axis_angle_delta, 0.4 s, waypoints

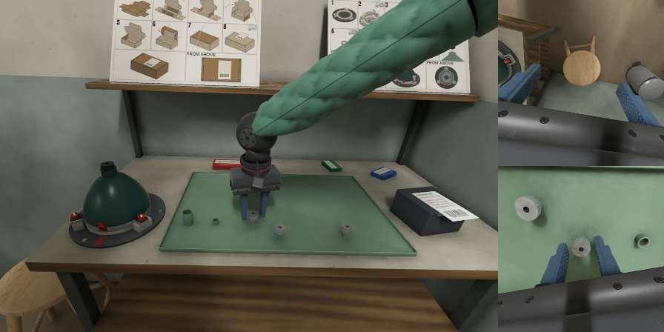R 719 -242 42, 0 -1 -100, -26 96 0, 37. L 571 438 296, 0 0 -100, 0 100 0, 110. Base. Camera 256 -224 401, 90 -1 -44, 1 -100 3

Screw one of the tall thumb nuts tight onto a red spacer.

right position: 0.0 0.0 0.0; rotation: -0.53 0.84 0.03 0.1; gripper: 0.0
left position: 0.0 0.0 0.0
base: 0.0 0.0 0.0
